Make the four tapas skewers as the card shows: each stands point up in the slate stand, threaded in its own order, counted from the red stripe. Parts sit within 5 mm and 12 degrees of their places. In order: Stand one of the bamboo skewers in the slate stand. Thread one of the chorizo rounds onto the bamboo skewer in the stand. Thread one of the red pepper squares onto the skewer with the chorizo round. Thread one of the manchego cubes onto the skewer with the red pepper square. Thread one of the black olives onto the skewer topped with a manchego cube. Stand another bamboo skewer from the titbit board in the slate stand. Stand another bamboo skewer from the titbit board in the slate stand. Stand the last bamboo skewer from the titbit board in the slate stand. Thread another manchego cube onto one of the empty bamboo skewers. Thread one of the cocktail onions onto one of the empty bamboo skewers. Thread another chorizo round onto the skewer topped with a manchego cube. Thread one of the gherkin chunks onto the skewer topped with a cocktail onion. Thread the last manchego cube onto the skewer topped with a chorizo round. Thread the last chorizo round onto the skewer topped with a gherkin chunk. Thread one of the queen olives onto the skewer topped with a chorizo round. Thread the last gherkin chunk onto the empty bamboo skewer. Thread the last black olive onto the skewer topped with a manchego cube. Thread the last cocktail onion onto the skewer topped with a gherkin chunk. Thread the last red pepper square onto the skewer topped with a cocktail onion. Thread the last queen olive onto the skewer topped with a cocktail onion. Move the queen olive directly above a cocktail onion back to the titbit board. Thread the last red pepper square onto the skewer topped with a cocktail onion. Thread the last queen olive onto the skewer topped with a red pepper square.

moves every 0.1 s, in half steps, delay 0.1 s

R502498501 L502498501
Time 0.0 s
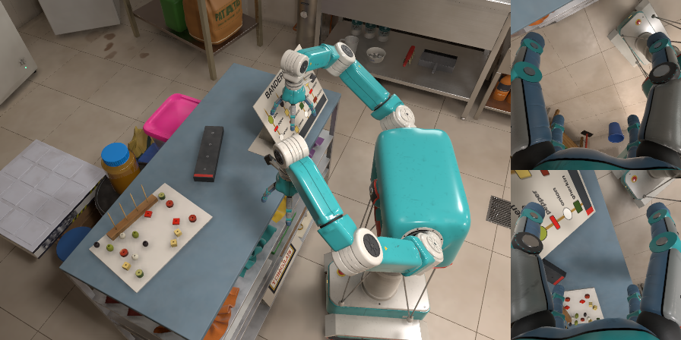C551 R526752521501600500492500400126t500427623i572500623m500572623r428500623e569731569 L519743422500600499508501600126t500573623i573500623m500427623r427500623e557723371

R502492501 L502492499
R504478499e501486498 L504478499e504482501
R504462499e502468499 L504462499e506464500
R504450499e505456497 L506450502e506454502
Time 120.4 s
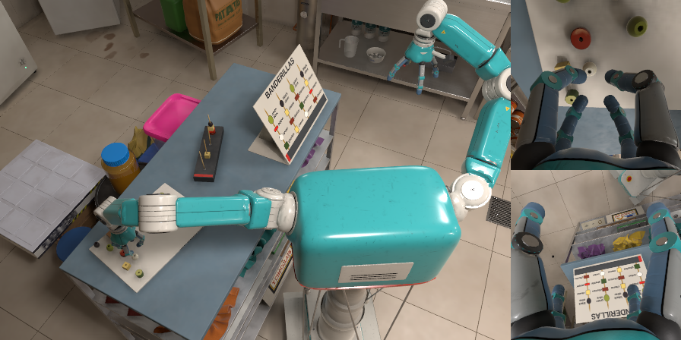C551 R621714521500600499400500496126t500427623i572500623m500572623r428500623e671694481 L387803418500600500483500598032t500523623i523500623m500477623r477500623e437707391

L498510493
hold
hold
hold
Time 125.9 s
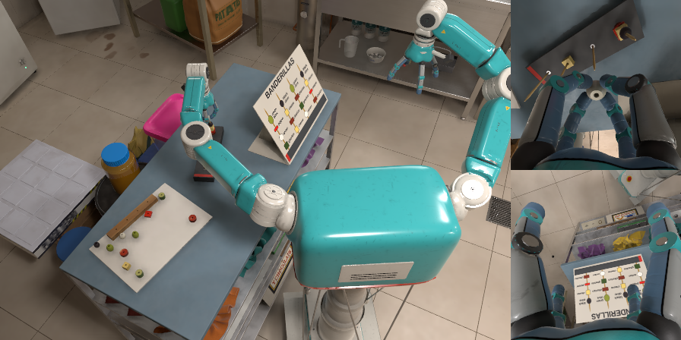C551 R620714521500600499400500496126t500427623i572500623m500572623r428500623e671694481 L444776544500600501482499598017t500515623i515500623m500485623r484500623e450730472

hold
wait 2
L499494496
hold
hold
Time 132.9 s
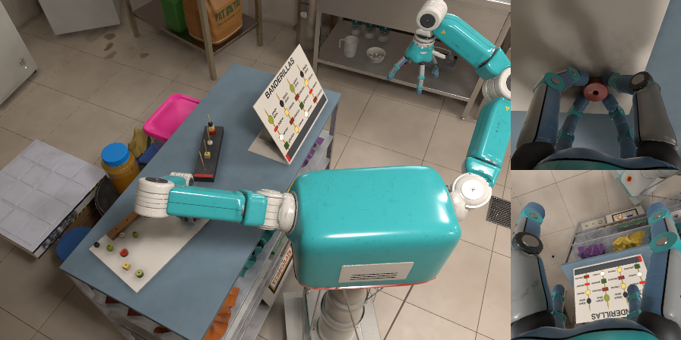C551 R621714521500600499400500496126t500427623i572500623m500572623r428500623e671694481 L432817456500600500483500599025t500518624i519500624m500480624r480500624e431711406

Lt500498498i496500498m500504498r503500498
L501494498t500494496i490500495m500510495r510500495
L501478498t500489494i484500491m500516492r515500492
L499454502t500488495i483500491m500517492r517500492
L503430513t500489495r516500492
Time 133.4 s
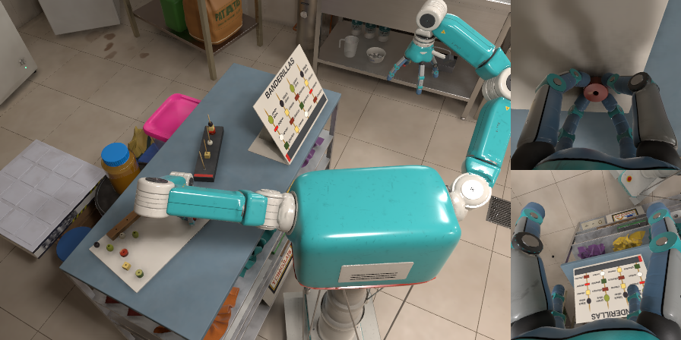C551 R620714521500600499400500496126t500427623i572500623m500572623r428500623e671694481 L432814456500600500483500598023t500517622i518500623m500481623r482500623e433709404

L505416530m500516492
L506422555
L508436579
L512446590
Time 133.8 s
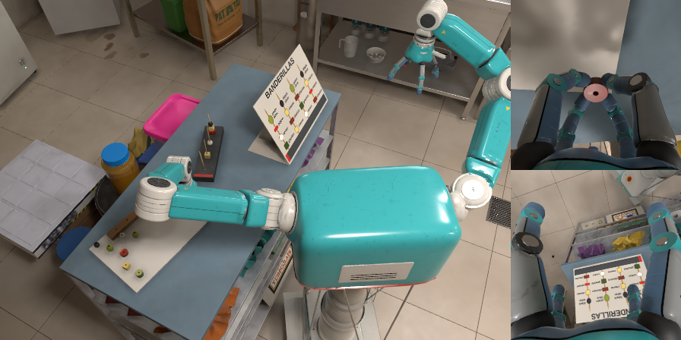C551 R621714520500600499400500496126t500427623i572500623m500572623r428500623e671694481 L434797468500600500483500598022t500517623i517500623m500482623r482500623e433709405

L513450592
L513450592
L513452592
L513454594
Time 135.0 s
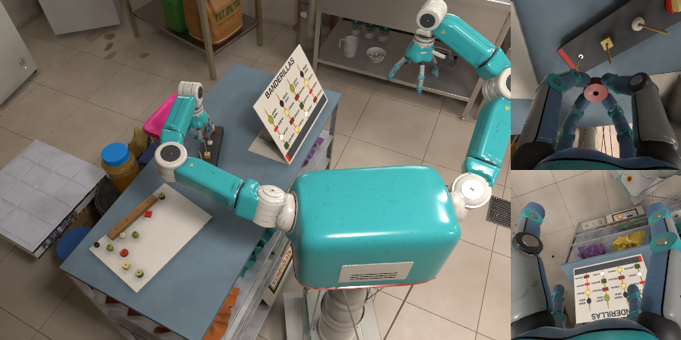C551 R621714521500600499400500496126t500427623i572500623m500572623r428500623e671694481 L441776524501600499483501599022t500517623i517500623m500482623r482500623e436728452

L502494517
hold
hold
L501494498
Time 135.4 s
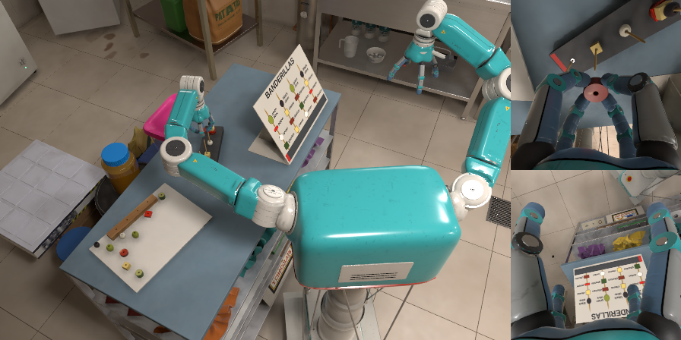C551 R620714521500600499400500496126t500427623i572500623m500572623r428500623e671694481 L441775526500600500483500599022t500517623i517500623m500482623r482500623e437728455

hold
L501498498
L498510499
L496520499
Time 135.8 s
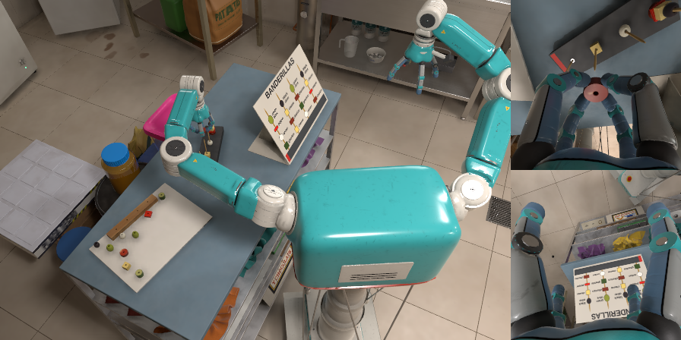C551 R621714521500600499400500496126t500427623i572500623m500572623r428500623e671694481 L441776526500600500483500599022t500517623i517500623m500482623r482500623e437729455

L496528499
L497530497
L499526498
L501522498
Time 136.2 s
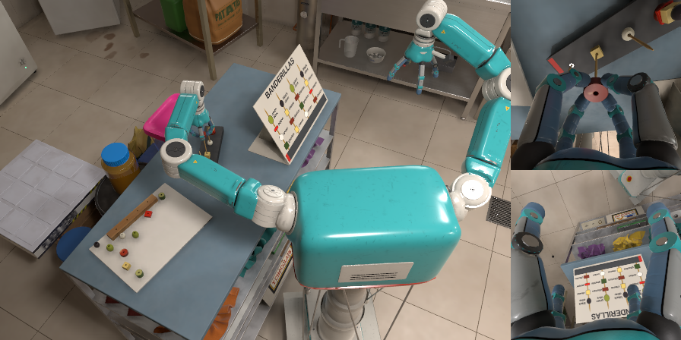C551 R620714521500600499400500496126t500427623i572500623m500572623r428500623e671694481 L440782526500600500483500599022t500517623i517500623m500482623r482500623e436731454

L501522498
L500524500
L500532500
L500540500
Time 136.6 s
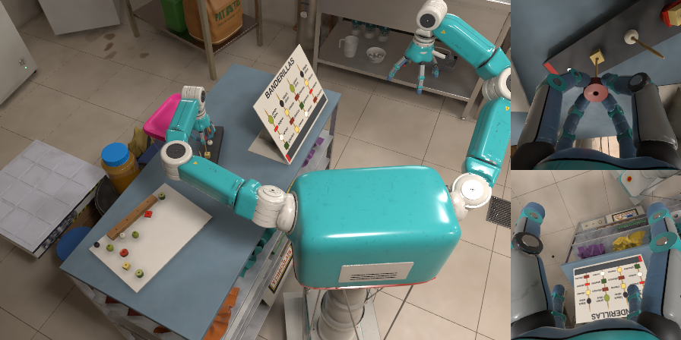C551 R621714521500600499400500496126t500427623i572500623m500572623r428500623e671694481 L440788527500600500483500599022t500517623i517500623m500482623r482500623e436734455

L500544500
L500546500t500492496i488500494m500513494r512500494
L498544499t500497499i496500499m500504499r504500499
L498542499t500501500i501500500m500499500r499500500
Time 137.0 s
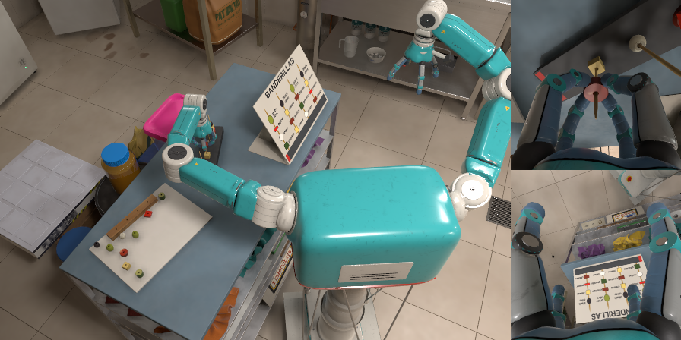C551 R621714521500600499400500496126t500427623i572500623m500572623r428500623e671694481 L440799527500600500483500599023t500518623i518500623m500482623r482500623e436738455

L500528500t500502500i502500500m500498500r498500500
L501512498t500503500i503500500m500497500r497500500
L501500498t500503500
Li503500500
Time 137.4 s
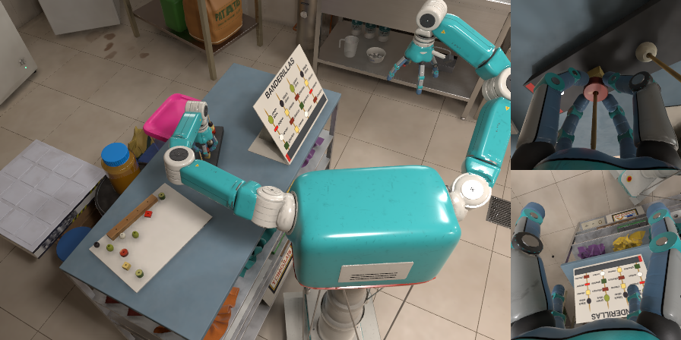C551 R621714521500600499400500496126t500427623i572500623m500572623r428500623e671694481 L440805527500600500483500599029t500521623i521500623m500478623r479500623e437740456

Lr499500500
Lt500501500m500499500r499500500
Lt500501500
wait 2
L501494498
hold
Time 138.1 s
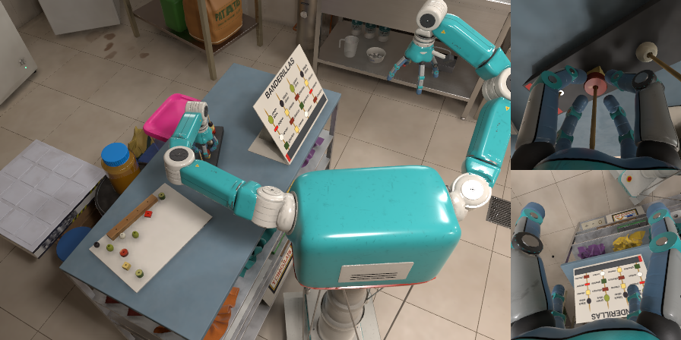C551 R621714521500600499400500496126t500427623i572500623m500572623r428500623e671694481 L440805527500600500483500599033t500523623i523500623m500477623r477500623e437740456

hold
hold
L501476498
L499452498
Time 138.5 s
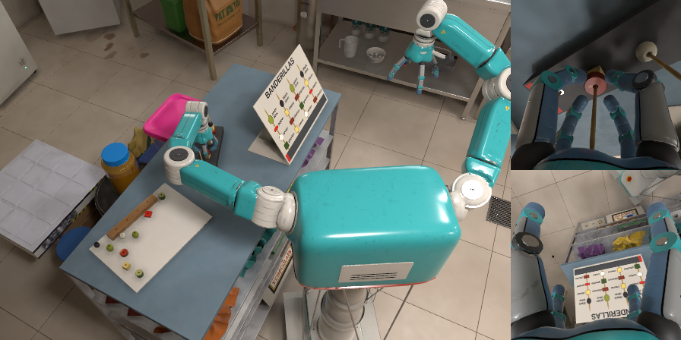C551 R620714521500600499400500496126t500427623i572500623m500572623r428500623e671694481 L440801527500600500483500599033t500523623i523500623m500477623r477500623e437739456

L501424498
L499408496
L489404487500504500500
L478416474500510500500
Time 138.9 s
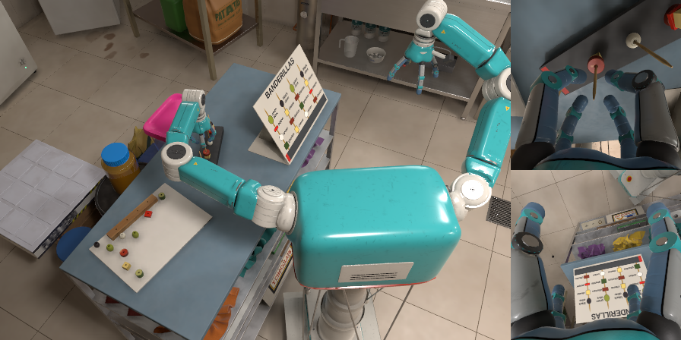C551 R621714521500600499400500496126t500427623i572500623m500572623r428500623e671694481 L439783525500600500485500599033t500523623i523500623m500477623r477500623e436732454

L459454450500516500500
L442492429500520500500
L434516421500522500500
L433524423502524501500t500501500i501500500r499500500
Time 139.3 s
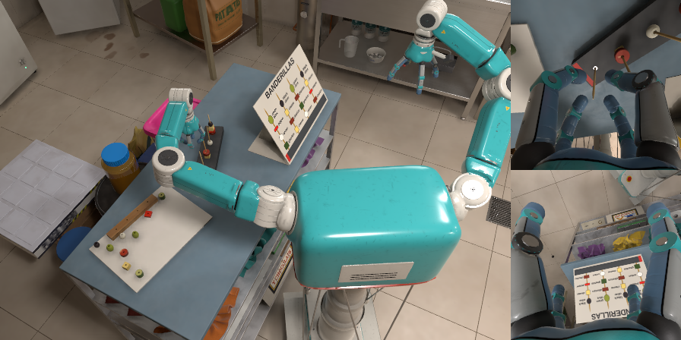C551 R620714521500600499400500496126t500427623i572500623m500572623r428500623e671694481 L428782513500600500498500600033t500523623i523500623m500477623r477500623e431728441

L435530425500524500500
L437534426500522500500
L437540426500522500500
L438540428500522500500
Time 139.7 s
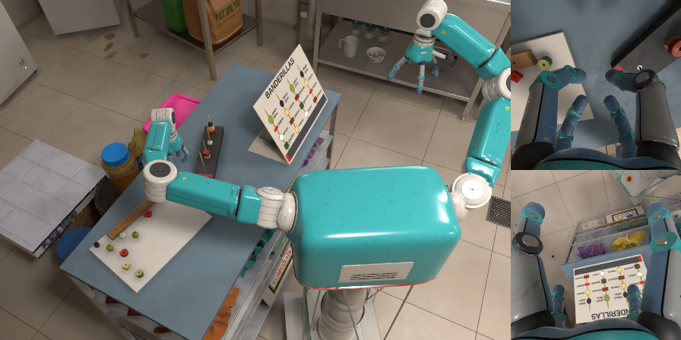C551 R620714521500600499400500496126t500427623i572500623m500572623r428500623e671694481 L414790497500600500516500599034t500524623i524500623m500477623r476500623e428724427

L441542431500522500500
L446544436500522500500
L457544450502518501500
L468542465502514501500
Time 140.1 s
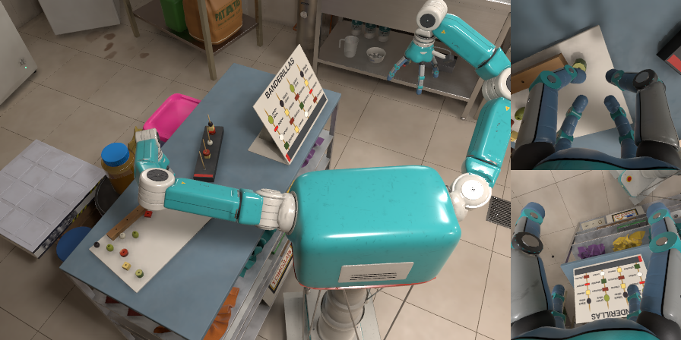C551 R620714521500600499400500496126t500427623i572500623m500572623r428500623e671694481 L403800484500600500531500595034t500524623i524500623m500477623r476500623e428722420

L483532479499508502500
L492522490
L499510498
hold
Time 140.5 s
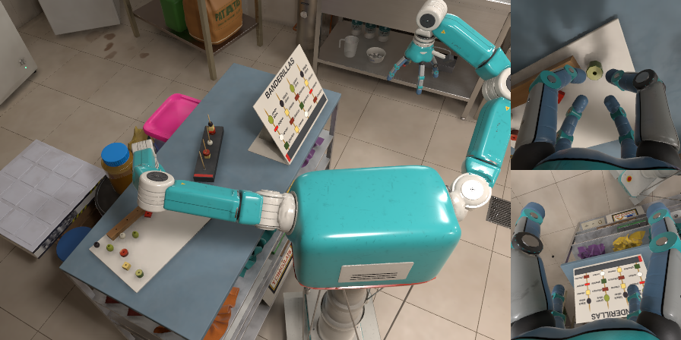C551 R620714521500600499400500496126t500427623i572500623m500572623r428500623e671694481 L401806481500600500534500594034t500524623i524500623m500477623r476500623e427724420

hold
hold
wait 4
L501516498
L499532498
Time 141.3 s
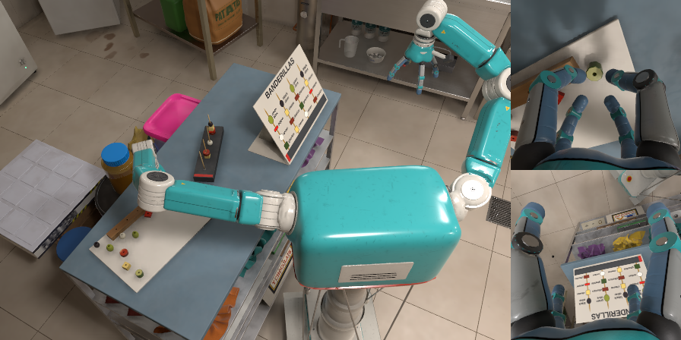C551 R621714521500600499400500496126t500427623i572500623m500572623r428500623e671694481 L401808481500600500534500594034t500524623i524500623m500477623r476500623e427724420

L498540499
L498536499t500496500i495500500m500505500r504500500
L501526498t500495500m500506500r505500500
L499514498t500495500i494500500m500506500r505500500
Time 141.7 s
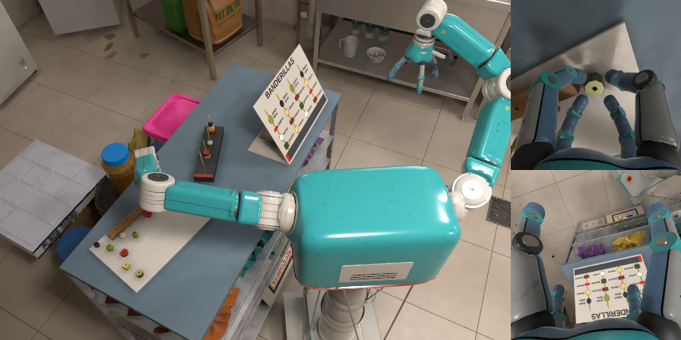C551 R620714521500600499400500496126t500427623i572500623m500572623r428500623e671694481 L400815481500600500534500594028t500521623i521500623m500480624r479500623e427728422

L501506498t500495500i494500500m500506500r505500500
Lt500495500i494500500m500506500r505500500
Lt500499500i499500500m500501500r505500500
Lt500498499i497500498m500504498r502500499
L501494498t500494497i490500495m500510495r508500496
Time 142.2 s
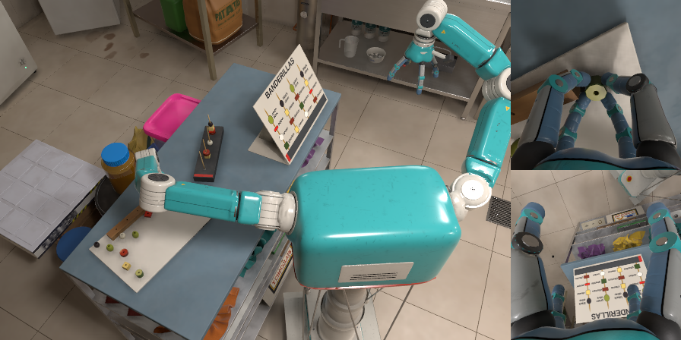C551 R621714521500600499400500496126t500427623i572500623m500572623r428500623e671694481 L400816481500600500534500594021t500518624i518500624m500483624r483500624e427729423

L500476500t500490495i484500492m500516492r513500493
L501452502i486500494m500514493r512500494
L511428515501498498500t500491496i487500494
L522418533501494498500
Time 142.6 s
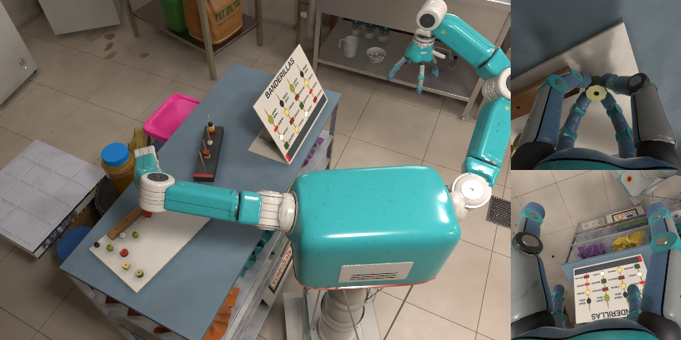C551 R621714521500600499400500496126t500427623i572500623m500572623r428500623e671694481 L401810482500600500534500594019t500517623i516500623m500484623r484500623e427725421

L539426558500492500500
L551442573500492500500e503504542
L556452581500490500500
L555452582500490500500
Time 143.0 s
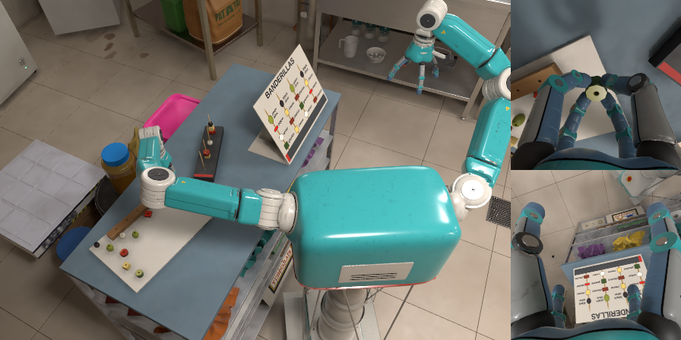C551 R621714521500600499400500496126t500427623i572500623m500572623r428500623e671694481 L411794497500600500527500596019t500517623i516500623m500485623r484500623e428726428

L556454581498490499500
L557454583500490500500
L557456583500490500500
L557456583500490500500
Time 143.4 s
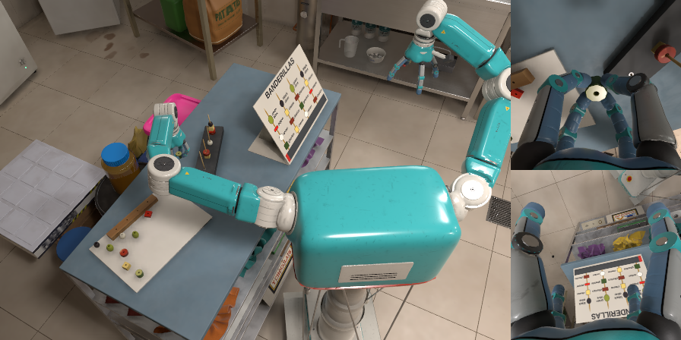C551 R620714521500600499400500496126t500427623i572500623m500572623r428500623e671694481 L423785516500600500520500598019t500517623i516500623m500485623r484500623e432729444

L557458583500490500500
L557462583500490500500
L554468578500490500500
L548472570502492501500
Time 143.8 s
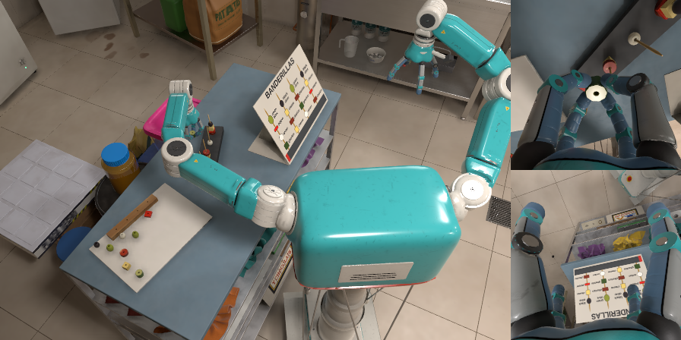C551 R620714521500600499400500496126t500427623i572500623m500572623r428500623e671694481 L434779532501600500513500599019t500517623i516500623m500485623r484500623e442730462

L537478555502494501500
L529484541
L518488525499498502500
L511492515
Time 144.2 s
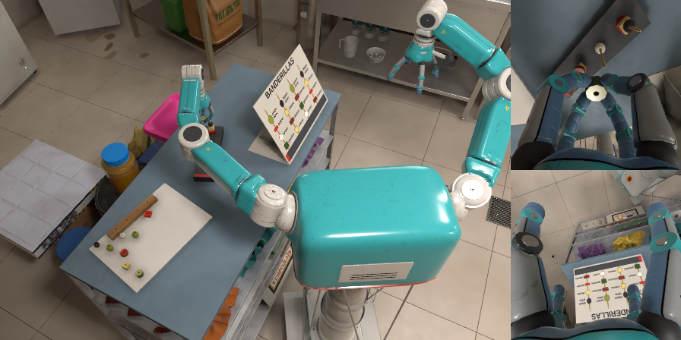C551 R621714521500600499400500496126t500427623i572500623m500572623r428500623e671694481 L441775543501600500509500600019t500517623i516500623m500485623r484500623e451730473

L505494505
L502496501502500501500
hold
hold
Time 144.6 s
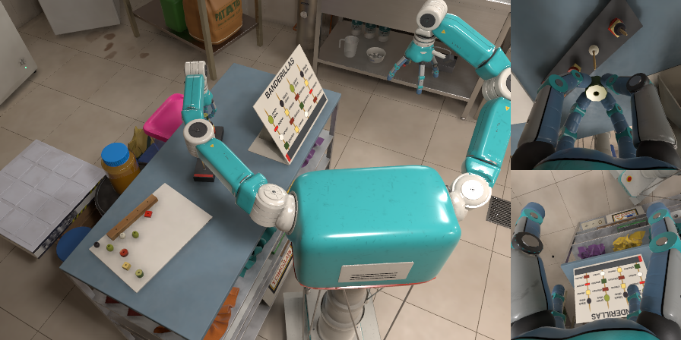C551 R620714521500600499400500496126t500427623i572500623m500572623r428500623e671694481 L442775545500600500509500600019t500517623i516500623m500485623r484500623e452730473

hold
hold
L499496496
hold
hold
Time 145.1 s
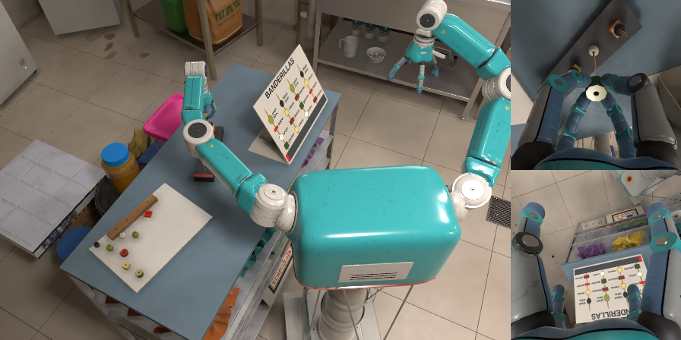C551 R621714521500600499400500496126t500427623i572500623m500572623r428500623e671694481 L442775545500600500509500600019t500517623i516500623m500485623r484500623e451730473

hold
hold
L498508499
L498518499
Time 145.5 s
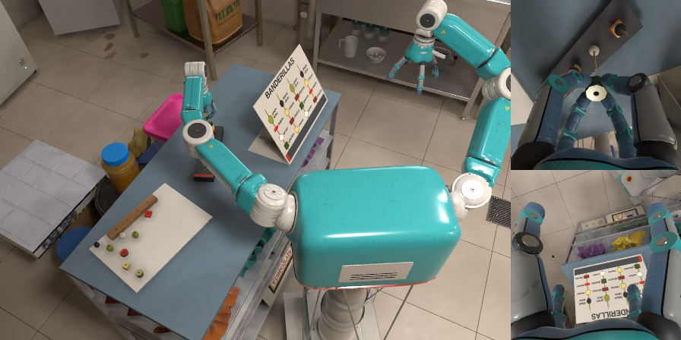C551 R621714521500600499400500496126t500427623i572500623m500572623r428500623e671694481 L442777545500600500509500600019t500517623i516500623m500485623r484500623e451730473

L498526499
L498526499
L499524498
L501520498
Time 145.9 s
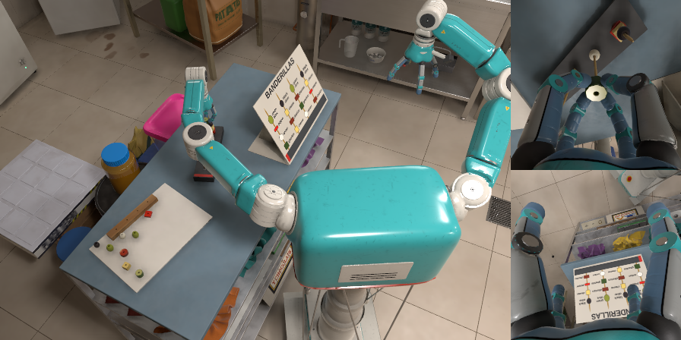C551 R621714521500600499400500496126t500427623i572500623m500572623r428500623e671694481 L442783545500600500509500600019t500517623i516500623m500485623r484500623e451733473

L501520498
L501524498
L499534496
L499544496
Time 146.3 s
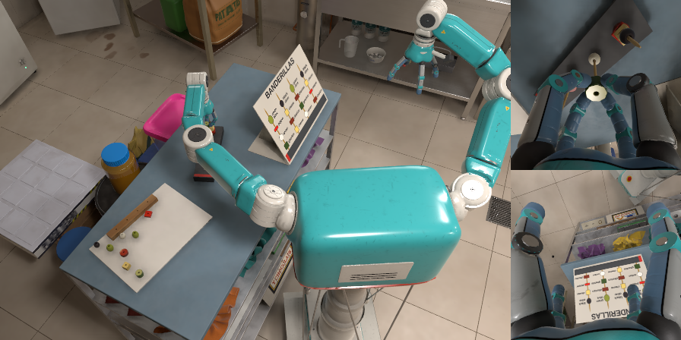C551 R621714521500600499400500496126t500427623i572500623m500572623r428500623e671694481 L442788545500600500509500600019t500517623i516500623m500485623r484500623e450736473

L499548496
L501546496t500493497i491501496m500510496r509501496
L501546496t500498499i497500499m500503499r503500499
L501544496t500501500i501500500m500499500r499500500
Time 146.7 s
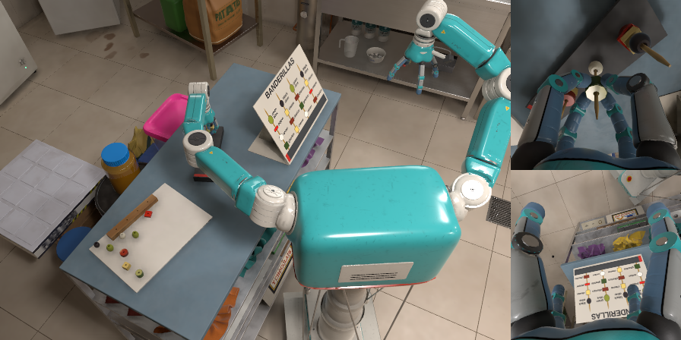C551 R621714521500600499400500496126t500427623i572500623m500572623r428500623e671694481 L442800544500600500509500600020t500517623i517500623m500484624r484500623e450741472

L501530496t500502500i502500500m500498500r498500500
L499514498t500503500i503500500m500497500r497500500
Lt500503500r497500500
Li503500500m500496500
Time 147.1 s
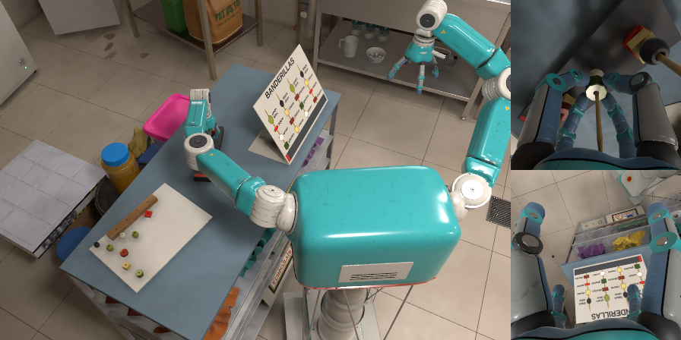C551 R621714521500600499400500496126t500427623i572500623m500572623r428500623e671694481 L442805544500600500509500600027t500521623i520500624m500481624r480500623e450744472

Lt500501500
hold
Lr499500500
Lm500500499
L501484498
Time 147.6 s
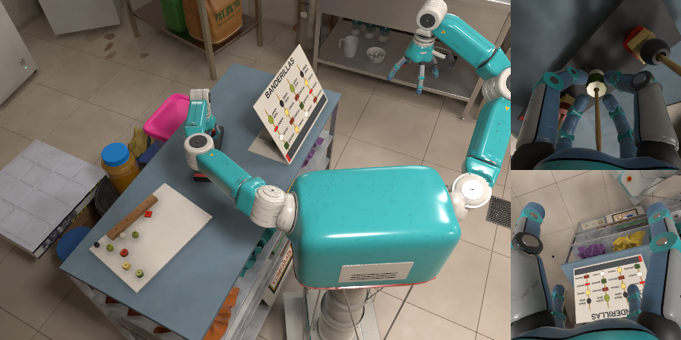C551 R621714521500600499400500496126t500427623i572500623m500572623r428500623e671694481 L442804544500600500509500600029t500521623i522500624m500478624r479500623e450744472

L501464498
L501436498
L501412498
L497404489
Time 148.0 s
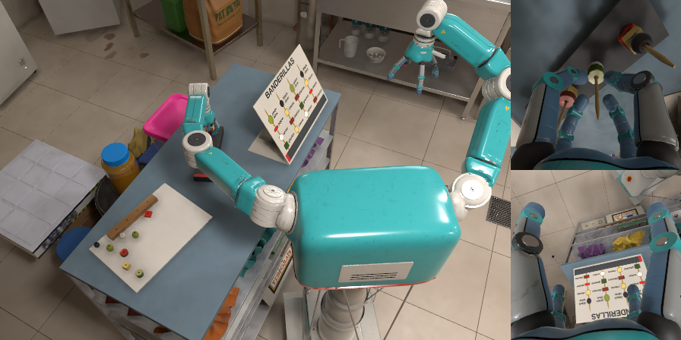C551 R621714521500600499400500496126t500427623i572500623m500572623r428500623e671694481 L442792544500600500509500600029t500521623i522500624m500479623r479500623e449738472

L489408472
L478434449498502499500
L465472421
L457498404501502498500
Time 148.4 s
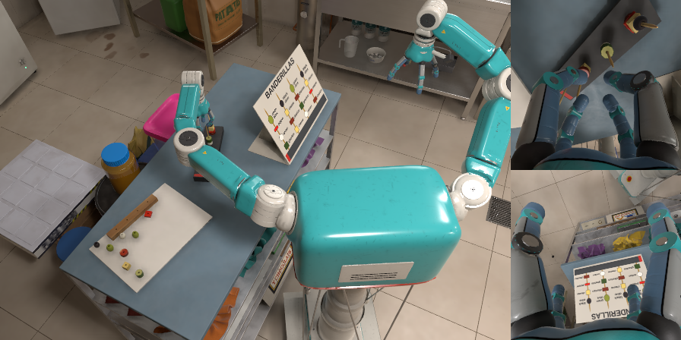C551 R621714521500600499400500496126t500427623i572500623m500572623r428500623e671694481 L437779534499600500510500600029t500521623i522500624m500479623r479500623e441731462

L454506399501502498500
L455508402500502500500
L457508402500502500500
L457510402
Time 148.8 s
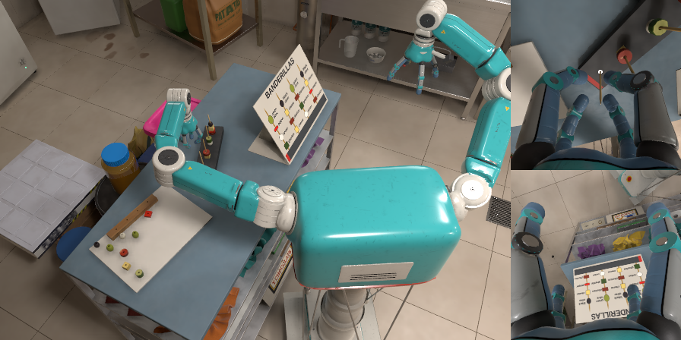C551 R621714521500600499400500496126t500427623i572500623m500572623r428500623e671694481 L426782510500600501511499599029t500521623i522500624m500479623r479500623e431727440

L455510402499502498500
L455512402498504499500
L457514402500504500500
L457514402
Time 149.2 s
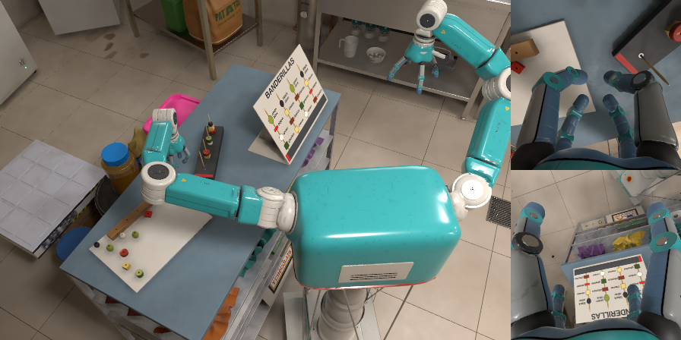C551 R621714521500600499400500496126t500427623i572500623m500572623r428500623e671694481 L417785489500600500514500599029t500521623i522500624m500479623r479500623e428719421

L455512404500502500500
L455514404t500501500
L455514404500502500500
L455514404e520468447
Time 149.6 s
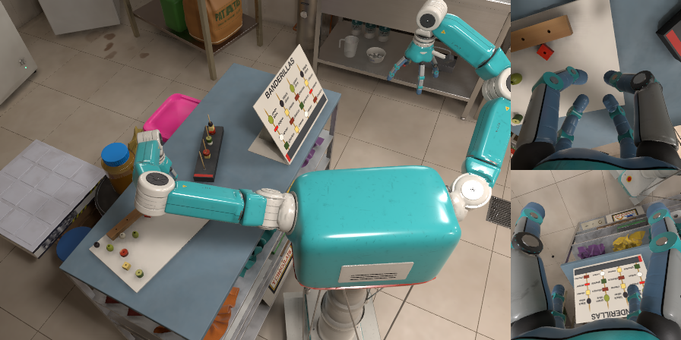C551 R621714521500600499400500496126t500427623i572500623m500572623r428500623e671694481 L409788471500600500515500599030t500522623i522500624m500479623r479500623e432710407

L455514404500502500500e519474451
L457514404500504500500
L455514402
L455514402500502500500
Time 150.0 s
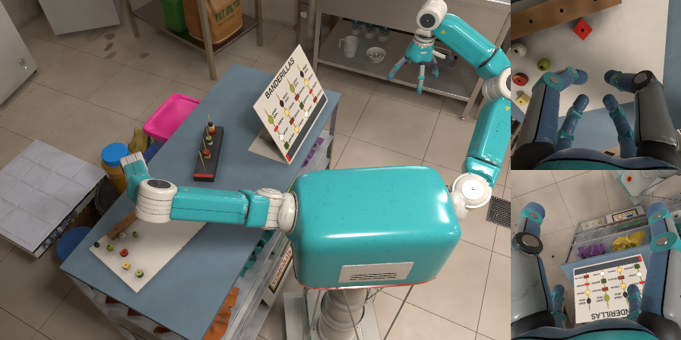C551 R620714521500600499400500496126t500427623i572500623m500572623r428500623e671694481 L399792450500600500517500599030t500522623i522500624m500479623r479500623e436705398

L455514404500502500500
L455514404
L455514404500502500500
L457516404499504502500e504508478
